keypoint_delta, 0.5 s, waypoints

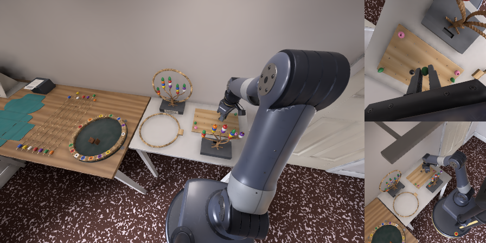R 232 580 450, 0 100 0, -76 0 -65, 16. Base. Camera 714, 0 81 59, 100 0 0

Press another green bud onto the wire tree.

R538409417489500499511500499 B500500500
